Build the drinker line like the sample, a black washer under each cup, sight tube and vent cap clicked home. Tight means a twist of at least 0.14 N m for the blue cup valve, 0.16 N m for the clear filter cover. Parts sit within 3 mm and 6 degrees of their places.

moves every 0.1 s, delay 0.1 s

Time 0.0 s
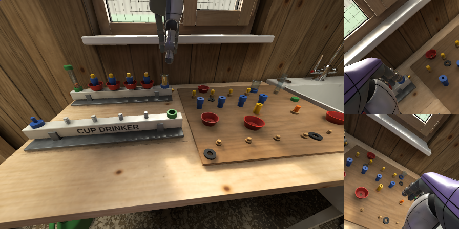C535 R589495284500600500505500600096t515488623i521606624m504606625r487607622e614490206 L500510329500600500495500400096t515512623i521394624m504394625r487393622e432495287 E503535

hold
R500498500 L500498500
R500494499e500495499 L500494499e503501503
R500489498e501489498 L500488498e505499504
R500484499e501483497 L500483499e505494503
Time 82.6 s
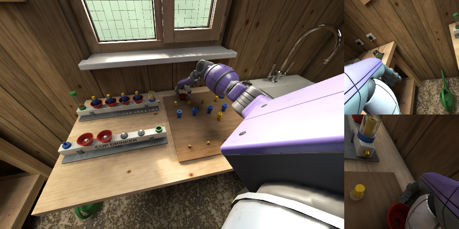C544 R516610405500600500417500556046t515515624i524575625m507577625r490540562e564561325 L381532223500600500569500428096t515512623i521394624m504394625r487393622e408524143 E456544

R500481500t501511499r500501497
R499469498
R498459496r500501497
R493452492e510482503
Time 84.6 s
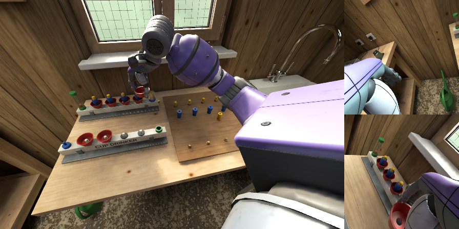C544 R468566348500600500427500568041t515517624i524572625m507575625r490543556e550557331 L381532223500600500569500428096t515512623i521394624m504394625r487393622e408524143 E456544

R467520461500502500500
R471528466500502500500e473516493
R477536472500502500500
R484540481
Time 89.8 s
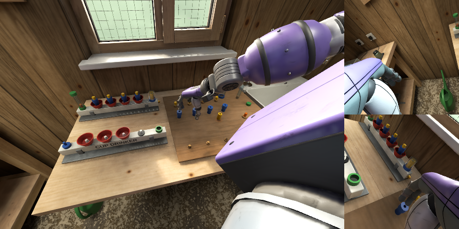C544 R520587345500600500431500572070t515504625i524589625m507590625r490540566e595500305 L381532223500600500569500428096t515512623i521394624m504394625r487393622e408524143 E456544

R553505510
R553506509
R552506508
R553506508
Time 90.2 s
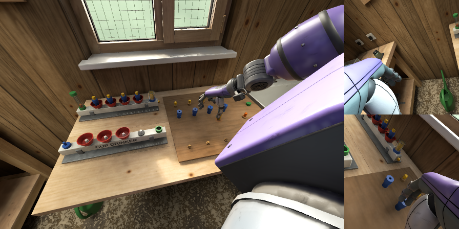C544 R544589350500600500431500572070t515504625i524589625m507590625r490540566e592486296 L381532223500600500569500428096t515512623i521394624m504394625r487393622e408524143 E456544

R553507507
R553507506
R554508506
R553508505
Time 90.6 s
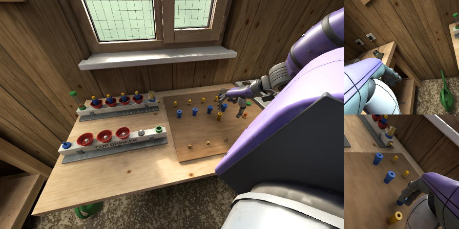C544 R567592353500600500431500572070t515504625i524589625m507590625r490540566e586481299 L381532223500600500569500428096t515512623i521394624m504394625r487393622e408524143 E456544

R553508504
R553508504
R553509504
R553509503
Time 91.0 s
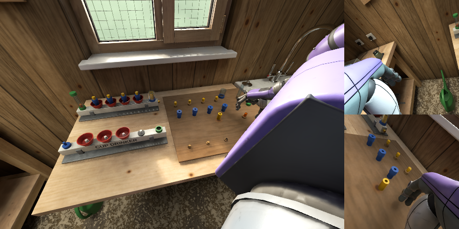C544 R590596355500600500431500572070t515504625i524589625m507590625r490540566e588487302 L381532223500600500569500428096t515512623i521394624m504394625r487393622e408524143 E456544

R553510502
R550511501
R544512501
R534513501
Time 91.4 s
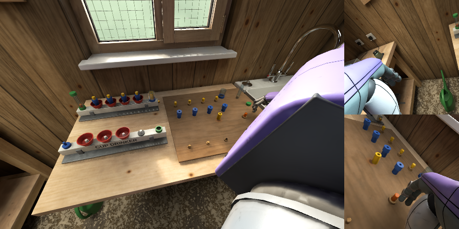C544 R612600355499600499431500572070t515504625i524589625m507590625r490540566e593499306 L381532223500600500569500428096t515512623i521394624m504394625r487393622e408524143 E456544

R522513501
R511510501
R504505500
hold
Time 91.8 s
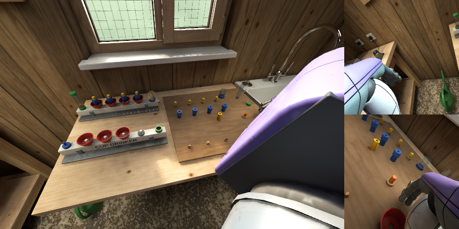C544 R620605355499600499431500572070t515504625i524589625m507590625r490540566e596509308 L381532223500600500569500428096t515512623i521394624m504394625r487393622e408524143 E456544

hold
hold
R500505501t500504500i500495500m500495500
R500511501t500509500i500489500m500489500
R500513500t500511500i500488500m500488500
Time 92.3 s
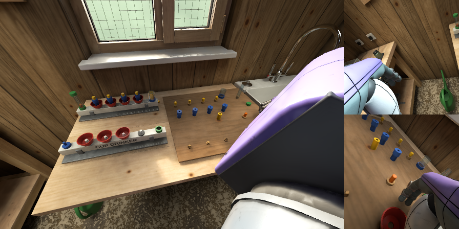C544 R620606356500600500431500572069t515504625i524588625m507589625r490540566e596510308 L381532223500600500569500428096t515512623i521394624m504394625r487393622e408524143 E456544

R500510500t500510500i500495500m500495500
R499506500t500498500m500495500
Rt500501500i500498500m500499500
R500500500t500504499i500496499m500497499r500500497
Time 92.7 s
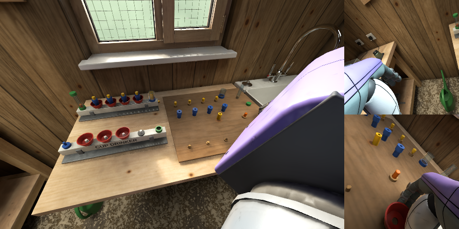C544 R620610356500600500431500572051t515513625i524579625m507579625r490540566e597513309 L381532223500600500569500428096t515512623i521394624m504394625r487393622e408524143 E456544

Rt501512499i499493500m500495499
Rr500500497
Rt501511499i499492499m499493499r500500497
R500499500t500511499i500491499
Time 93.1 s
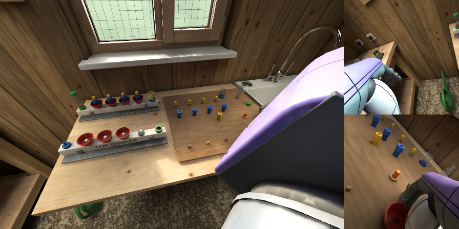C544 R620610356500600500431500572047t515515624i524577626m507577625r490540563e597513309 L381532223500600500569500428096t515512623i521394624m504394625r487393622e408524143 E456544

R498492499m500493499r500500497
R494484499m500494499r500501497
R483479497t501512499i499493499
R470479495r500501497
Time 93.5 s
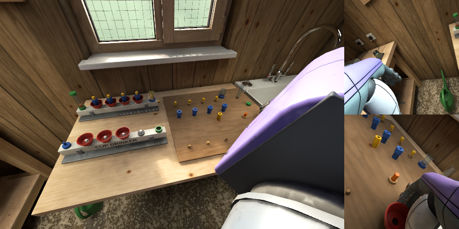C544 R619607355500600500431500572046t515514624i524576626m506575625r490541560e596509308 L381532223500600500569500428096t515512623i521394624m504394625r487393622e408524143 E456544

R458481493
R451484492
R449487492r500501499
R448489491
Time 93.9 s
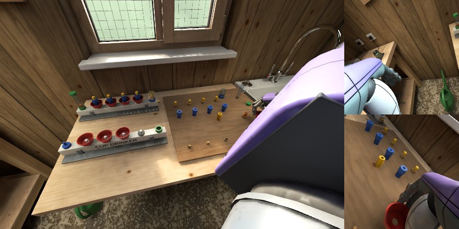C544 R603599353500600500431500572046t515514625i524576626m506575625r490542557e592494304 L381532223500600500569500428096t515512623i521394624m504394625r487393622e408524143 E456544

R448492491
R447493492
R447494492
R447494491
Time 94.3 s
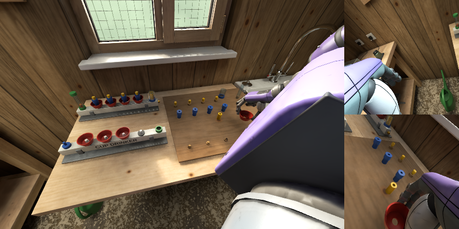C544 R581595349501600500431501572046t515514625i524576626m506575625r490543556e588483299 L381532223500600500569500428096t515512623i521394624m504394625r487393622e408524143 E456544

R447494491
R447495492
R448496492
R448497491e534535486
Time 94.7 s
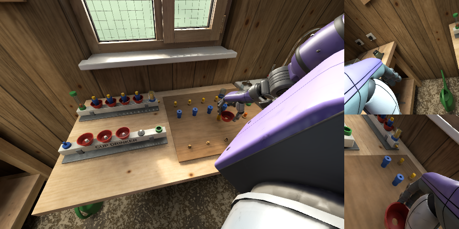C544 R557592345500600500431501572046t515514625i524576626m506575625r490543556e590482293 L381532223500600500569500428096t515512623i521394624m504394625r487393622e408524143 E456544

R447497491e533545494
R446496491
R448496492
R447497492
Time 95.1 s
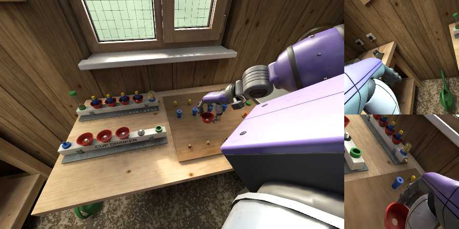C544 R535590341500600500431500572046t515514625i524576626m506575625r490543556e602498291 L381532223500600500569500428096t515512623i521394624m504394625r487393622e408524143 E456544

R446498492
R447498492
R447498492
R448499491
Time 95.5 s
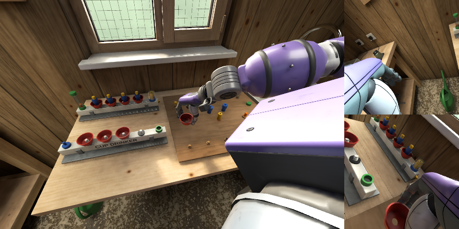C544 R512589338500600500431500572046t515514625i524576626m506575625r490543556e599516307 L381532223500600500569500428096t515512623i521394624m504394625r487393622e408524143 E456544

R447500491
R447500491
R448501492e446548528
R450502492e445537521
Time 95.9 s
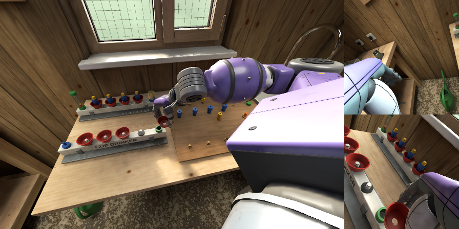C544 R489588334500600499431500572046t515514625i524576626m506575625r490543556e582540323 L381532223500600500569500428096t515512623i521394624m504394625r487393622e408524143 E456544

R456504492
R465506493
R478508496
R488508498501500501500
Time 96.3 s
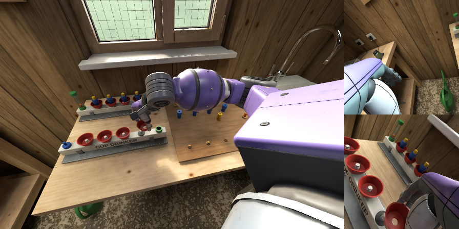C544 R470591331500600499431501572046t515514625i524576626m506575625r490543556e561554330 L381532223500600500569500428096t515512623i521394624m504394625r487393622e408524143 E456544

R496506499
hold
hold
R500500500
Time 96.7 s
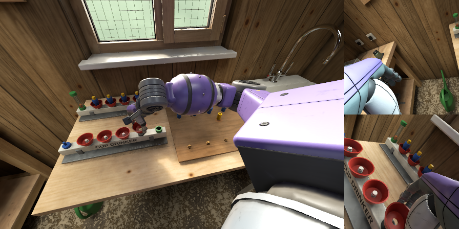C544 R467593330500600500431499572046t515514625i524576626m506575625r490543556e558556330 L381532223500600500569500428096t515512623i521394624m504394625r487393622e408524143 E456544

R500502500
R500503499
R500504499
R500505500
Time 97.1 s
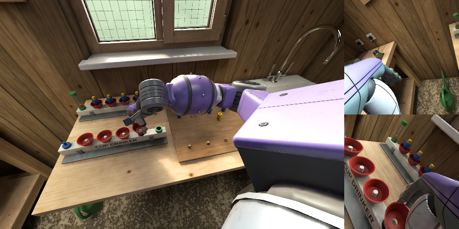C544 R467594330499600500431499572046t515514625i524576626m506575625r490543556e558556329 L381532223500600500569500428096t515512623i521394624m504394625r487393622e408524143 E456544

R500505500
R500505500
R499505500
R500505500
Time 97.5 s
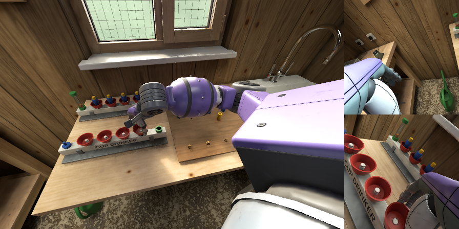C544 R467596330500600500431499572046t515514625i524576626m506575625r490543556e558557329 L381532223500600500569500428096t515512623i521394624m504394625r487393622e408524143 E456544

R500505500
R500505500
hold
R500501500
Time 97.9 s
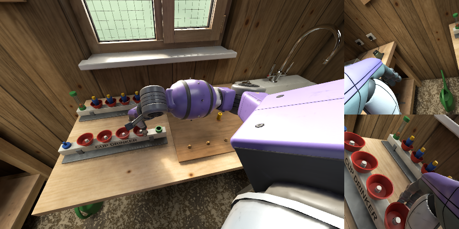C544 R467598330499600500431499572046t515514625i524576626m506575625r490543556e558558329 L381532223500600500569500428096t515512623i521394624m504394625r487393622e408524143 E456544

hold
R500501500500500499500
hold
hold
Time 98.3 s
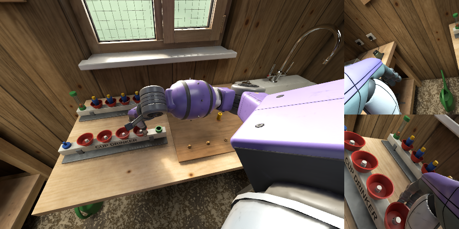C544 R467598330500600500431500572046t515514625i524575626m506575625r490543556e558558329 L381532223500600500569500428096t515512623i521394624m504394625r487393622e408524143 E456544

Rt501509499i499494499m501496499
R500501500t500503500i500498500m500499500
Rt500499500i500501500m500501500
Rt500499500i500502500
R500501500t500498500i500502500m500502500
Rt500497500i500503500m500503500
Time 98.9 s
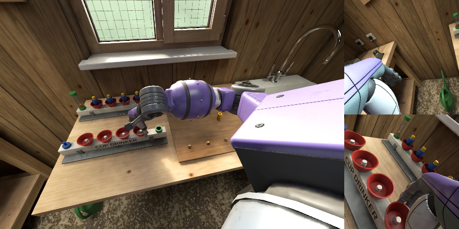C544 R467598330500600500431500572049t515513625i524577626m506576625r490543556e558558329 L381532223500600500569500428096t515512623i521394624m504394625r487393622e408524143 E456544

Rt500495500i500507500m500507500r500499501
R500498500t500494500i500509500m500509500r500499505
R500492500t500497500
R501485501i500503500r500499506
